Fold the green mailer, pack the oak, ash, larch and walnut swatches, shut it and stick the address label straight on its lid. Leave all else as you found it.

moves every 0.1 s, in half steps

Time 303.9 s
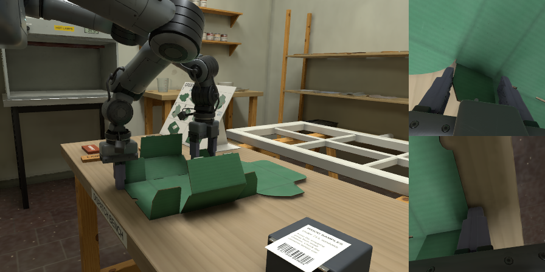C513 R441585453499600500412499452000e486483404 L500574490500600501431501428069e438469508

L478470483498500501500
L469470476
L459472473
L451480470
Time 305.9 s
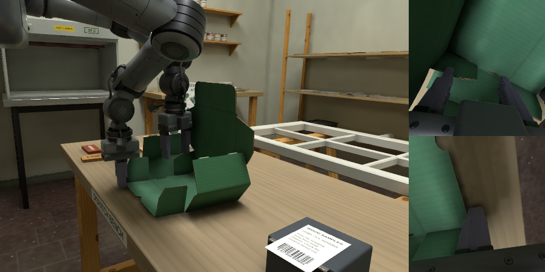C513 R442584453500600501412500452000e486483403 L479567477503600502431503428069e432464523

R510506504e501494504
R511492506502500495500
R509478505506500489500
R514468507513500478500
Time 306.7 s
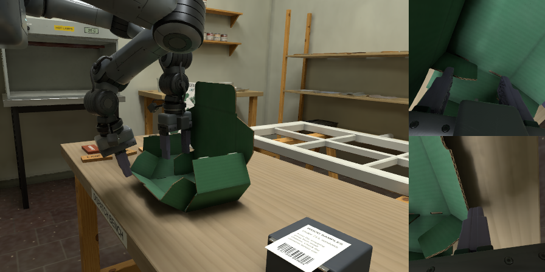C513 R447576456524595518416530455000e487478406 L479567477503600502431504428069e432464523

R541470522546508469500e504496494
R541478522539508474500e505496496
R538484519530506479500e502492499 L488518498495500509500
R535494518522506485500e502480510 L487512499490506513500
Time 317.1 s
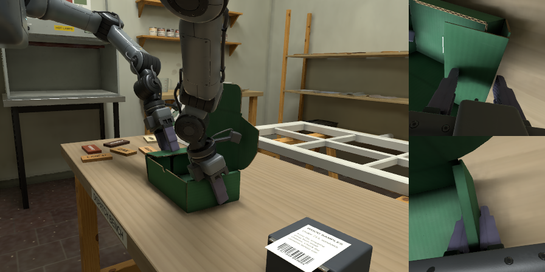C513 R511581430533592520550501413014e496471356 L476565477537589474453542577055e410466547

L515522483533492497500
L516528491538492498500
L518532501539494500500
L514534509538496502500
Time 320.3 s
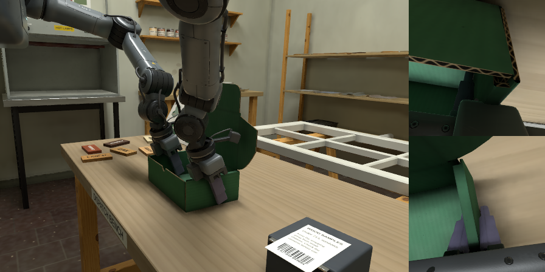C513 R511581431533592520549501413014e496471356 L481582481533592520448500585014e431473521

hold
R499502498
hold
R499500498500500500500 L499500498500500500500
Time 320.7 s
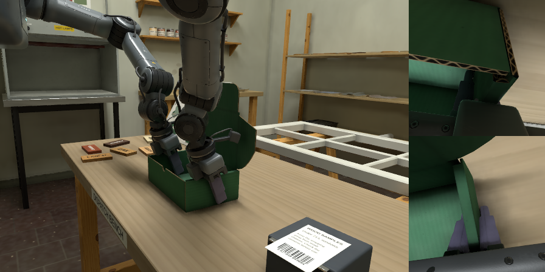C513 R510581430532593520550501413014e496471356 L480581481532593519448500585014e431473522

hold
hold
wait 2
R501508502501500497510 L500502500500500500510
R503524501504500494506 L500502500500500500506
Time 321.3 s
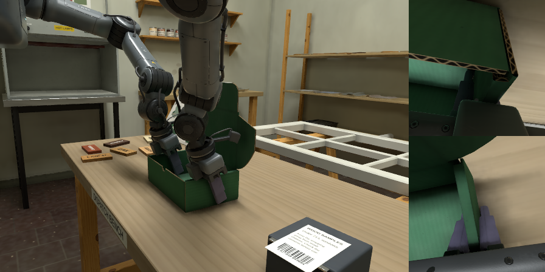C513 R510581430532593520550501413014e496471356 L480581481532593519448500585014e430473522

R503532501505502491500
hold
R499530498
L496502501
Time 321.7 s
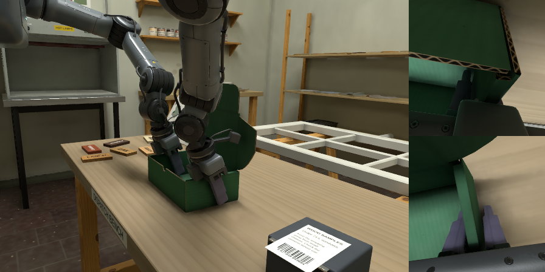C513 R511582430532593520550501413023e496471356 L480581481531593519448500585020e430473522

hold
hold
hold
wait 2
R502498499506500489520 L498482501501500497520
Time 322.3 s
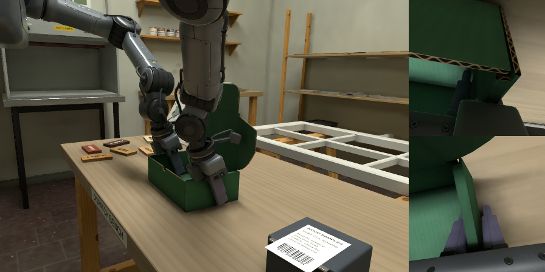C513 R511582430532593519549501413020e496471356 L481581481532593519448500585020e430473522

R503464501 L498458501502498495500
R501422504 L495420504501490493500
R504392500505502496500 L489396511498476494540
R503388492502516506500e504440479 L474420526492454497540e491464525
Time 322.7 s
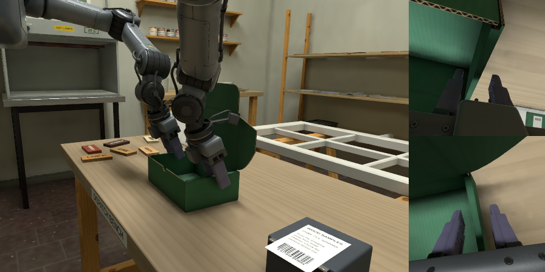C513 R511567430535591521549502413040e496464351 L479565482534592522441503580048e430465526

R501398482498532516500e506440493 L454462536485434500532e493466520
R500416472496546523500e504452500 L447488539481426501500e493460516
R502432467497556529500e503462501 L447498541481424501500e487470520
R503444464496560532500 L446502543480424504500e478476530
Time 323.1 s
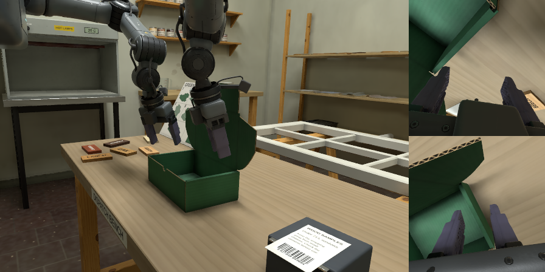C513 R511548425525596511518507402040e497454349 L468560490522595524408511538080e427458531

R501448465494560533500e501464504 L441506547480426504500e465486546
R502450473495560530500e499446509 L433512564481428501500e438504566
R507450480497562525500e498434512 L420520580482432503500e414514582
R513452490499566520500e497442514 L415524590484440502500e396514585
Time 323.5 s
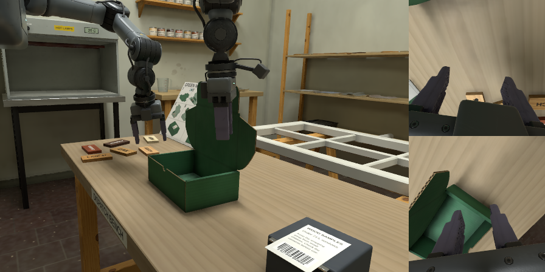C513 R512537419506600502472504404040e497443350 L454562504508598518402511483080e414457545

R520454501500566515500e496452517 L415528594486448502500e379520579
R528460510500566511500e499470518 L415530599487450501500
R537466517504564509494e500482515 L415530601487450501500
R550480523517554515500 L417530598486450502500
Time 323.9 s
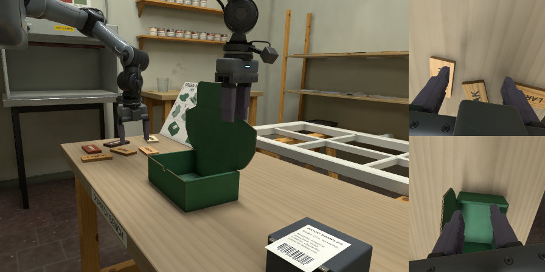C513 R518528421498600503429500430040e496435353 L435568526502600509417507445080e386461560

R562492525529544523500 L420528595486452502500
R559502519532530526500 L431524580489460500500
R548506517532514520500 L447516562493470499500
R527506509520506511500 L473510535496482500500
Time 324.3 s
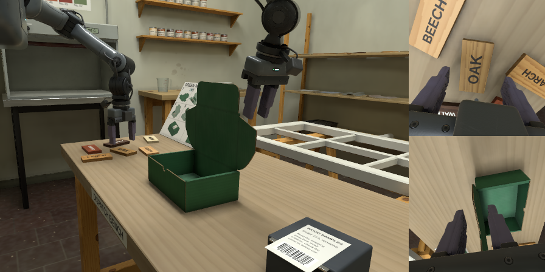C513 R530527425484595527414500449034e496442350 L419573543500600501438501422080e363461565

R509502501508502503500 L491504510
hold
hold
hold
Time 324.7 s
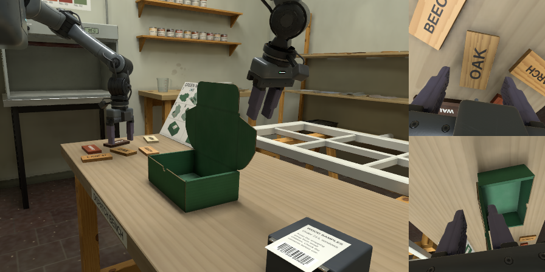C513 R531527426483594530414500450034e496443349 L418574545500600500440500420080e362461565

hold
hold
hold
L509512494500500500494
L516526491
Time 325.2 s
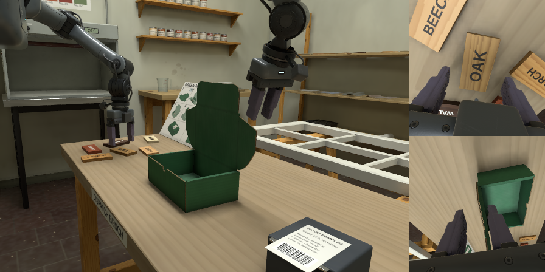C513 R531527426483594530414500450034e496443349 L420576544500600500440500420080e363462565

L514536492
L505538496
L501532497e518510497
Re500492504 L500524500500500500460
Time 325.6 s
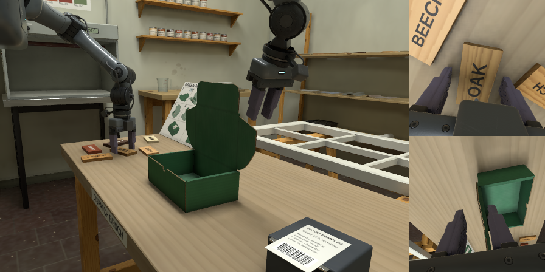C513 R531527426483594530414500450034e496443349 L421583543500600500440500420067e368465564

L503512501500500500460
L500504500500500500460
L500502500500500500490
L500502500500500500490
R500500500 L500502500500500500490
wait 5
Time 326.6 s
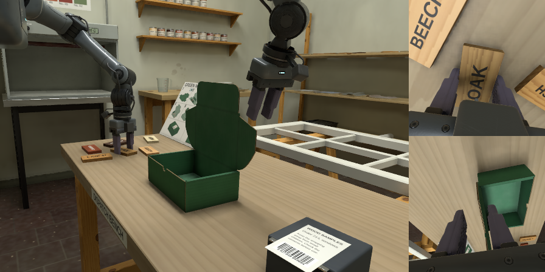C513 R531527426483594530414500450034e496442349 L421584543499600500440500420051e369466564

L499474498
L500442496
L515420483500502500500
L530416462500506500500
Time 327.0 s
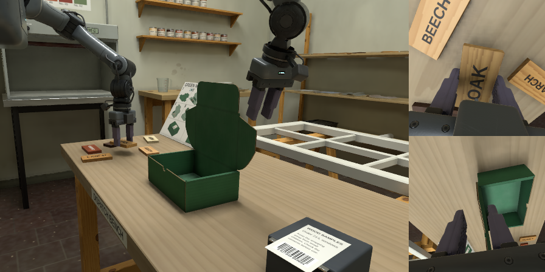C513 R531527426483594530414500450034e496442349 L422573542500600500439500421051e366461564

L554436431500510500500
L573466408500512500500e601492483
L581480396501512502500e621496473
L583482396498512501500e622502460
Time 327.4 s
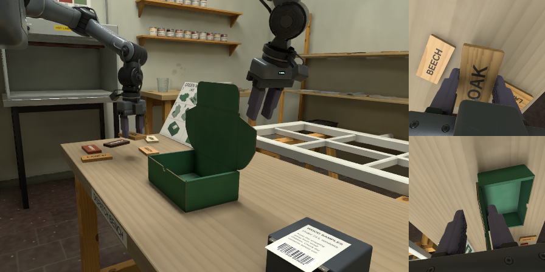C513 R531527426483594530414500450034e496442349 L437563523500600500433500426051e385459561

L579484397498512501500
L579484397500514500500
L581484396500514500500
L581486396499512498500e601500425
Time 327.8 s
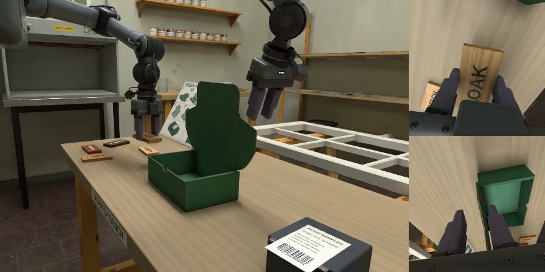C513 R531527426483594530414500449034e496442350 L452560503499600500427499432051e409460549

L579490395499512498500e596498416
L579494397500512500500
R500500500 L579496395500514500500
L579498395499514498500
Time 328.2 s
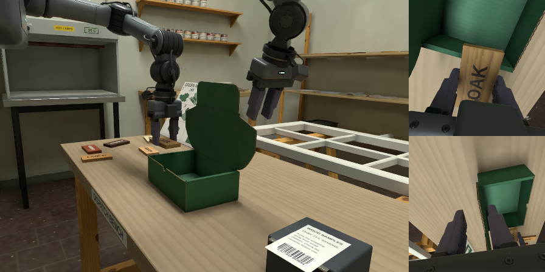C513 R531527426483594530414500449034e496442350 L470558480499600500421499439051e429461528

L579500395499512498500
L576508398500512500500e558498375
L560546420500510500500e540512385
L544582443499508498500
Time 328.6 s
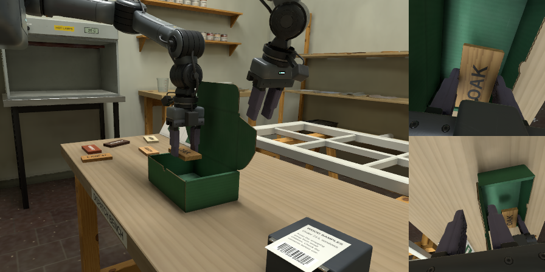C513 R531527425483594530414500450034e496442350 L488562456499600500415499448051e441463502

L521594472
L506586493
L500564504
L500542504
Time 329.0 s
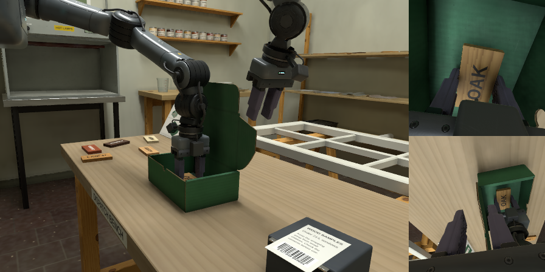C513 R531528426483594530414500450034e496442350 L491580452499600500414499449051e440474491

L499522503
L498510501502500499521
L501504502
L500502500500500500500
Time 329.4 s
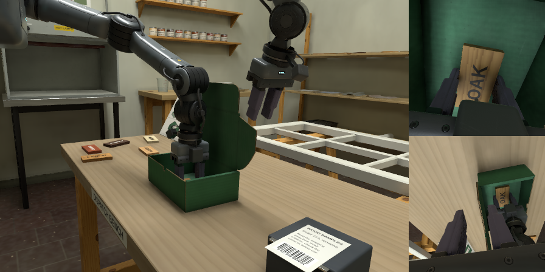C513 R531527426483594530414500450034e496441350 L491583452500600500414500449051e440476490

hold
hold
hold
hold
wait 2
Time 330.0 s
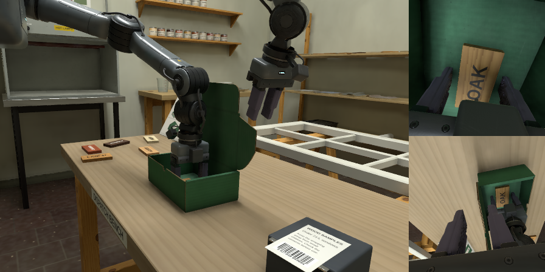C513 R531527426483594530414500450034e496442350 L490583452500600500414500449072e440476490

L497468508
L491434516500500500508
L483410537e501438573
L470404553e491432590
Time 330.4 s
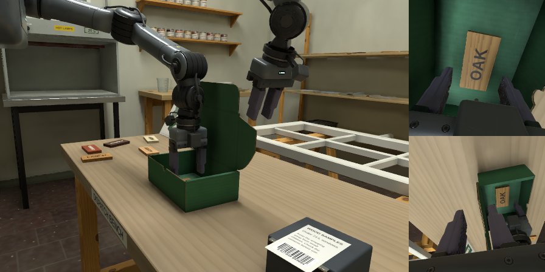C513 R531527426483594530414500450034e496442349 L489574455500600500414500449072e440468500

L454424574e475442603
L443450594499502503500
L437472605499504503500
L434484610500506500500
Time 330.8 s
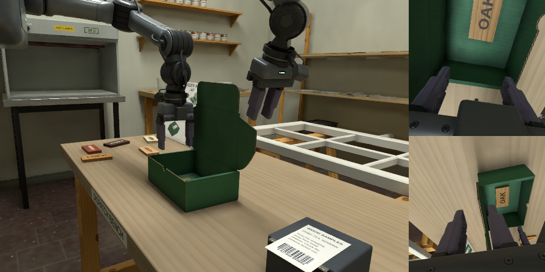C513 R531527426483594530414500450034e496442349 L477558475500600500413500451080e432458524

L435496612500506500500
L440506613501504502500e427486586
L447512614501504502500e430484571
L456512617501504502500
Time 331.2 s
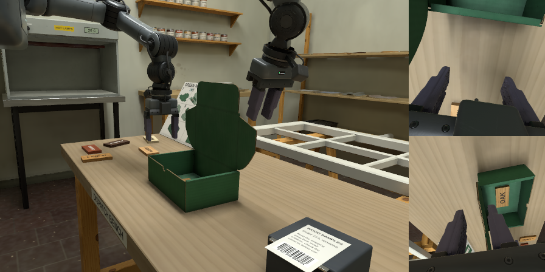C513 R531528426483594530414500450034e496442349 L465559497500600500411500454080e416455544

L464512620500504500500
L467514623500504500500
L469514622500504500500
L469514622500504500500e440490533
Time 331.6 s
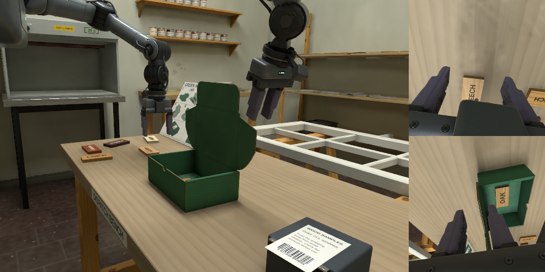C513 R531528426483594530414500450034e496441349 L456562527500600500410500457080e400455555

L469514622
L470512624500502500500
L469514622501504502500
L469514622500504500500
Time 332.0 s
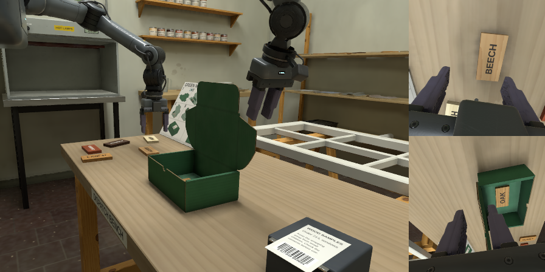C513 R531527426483594530414500450034e496442349 L450565555499600500409499459080e389454560

L469514622500504500500
L470512624502504499500
L472512623
L470514620502502499500
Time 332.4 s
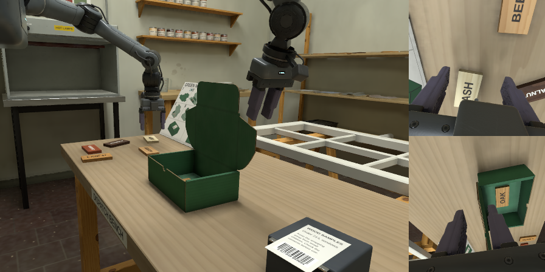C513 R531527426483594530414500450034e496442349 L443568582500600500408500462080e385457561

L474510601e509530496
L481508577500502500500e514532492
L490506540500502500500
hold
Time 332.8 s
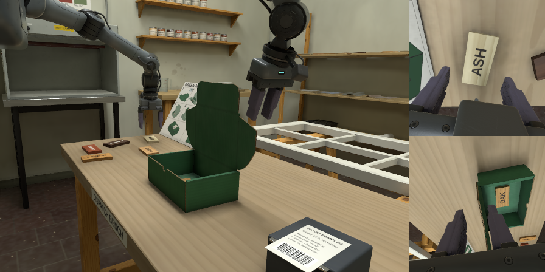C513 R531527426483594530414500450034e496442349 L439570599500600499407500464080e388462560

L500500500
hold
L500502500500500500494
L502520495
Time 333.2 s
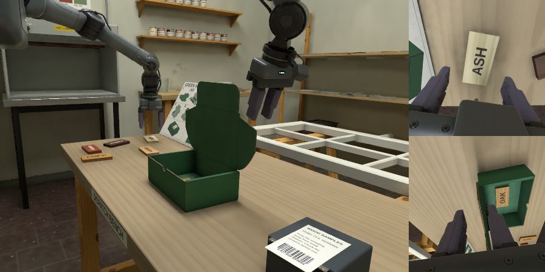C513 R531527426483594530414500450034e496442349 L439570599500600500407500464080e388462560

L503540490
L502552488
L501552493
L501542497
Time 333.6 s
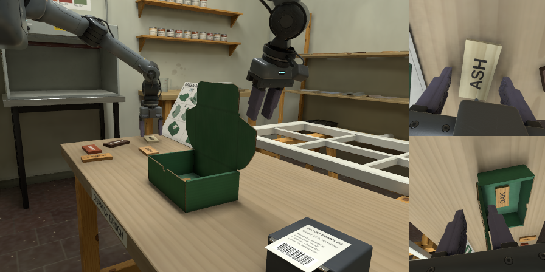C513 R531527426483594530414500450034e496442349 L439580597500600499407499464074e391469557

L502530499502500499460
L500516500502500499460
L500506500500500500460
L501502502500500500490
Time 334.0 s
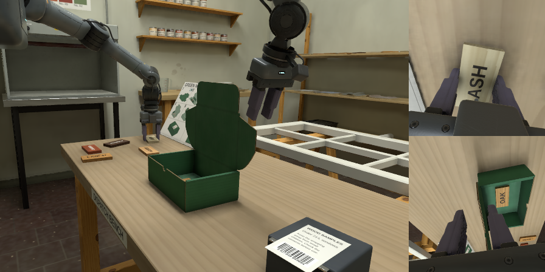C513 R531527426483594530414500450034e496442349 L439584597500600500407500464051e393472556

L500502500500500500490
L500502500500500500490
hold
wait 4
L499474498
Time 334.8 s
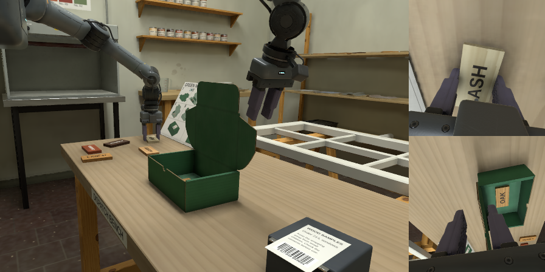C513 R531527426483594530414500450034e496442349 L439584597500600500407500464051e393472556

L500444496
L506422483
L511418457500498500500
L519442419e470452516
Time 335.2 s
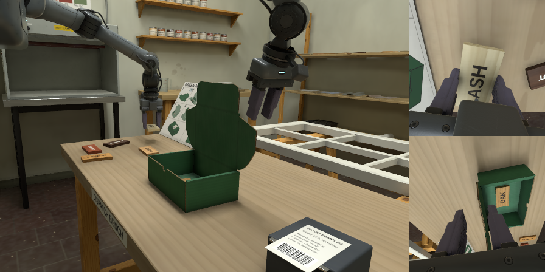C513 R531527426483594530414500450034e496442349 L441567590500600501407501463051e385461561

L526470388498496501500
L530486376
L530488376498496501500
L531490378
